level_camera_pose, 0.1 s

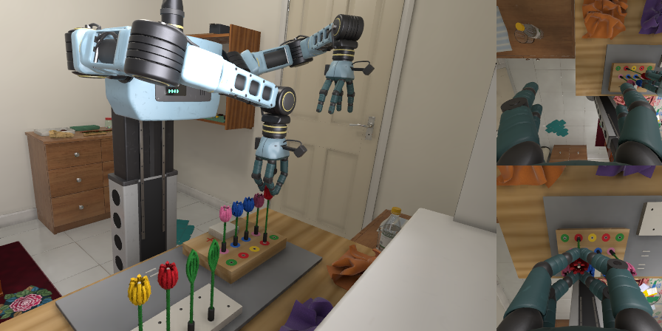R 72 260 735, 0 100 1, -65 1 -76, 0, tips 19 -4 131, 19 6 131, -19 5 131, -19 -6 131. L 265 60 918, 0 100 0, -65 0 -76, 112, tips 19 66 131, 19 -66 131, -19 -66 131, -19 66 131. Base. Camera 465, 2 27 96, 100 -7 0
R518565434500600501435501424000t500500500i500500500m500500500r500500500 L566515480500600500435500424112t500500500i500500500m500500500r500500500 B500500500

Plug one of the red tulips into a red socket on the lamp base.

R518565434500600501435501424001t499516491i500475484m500476485r500524485
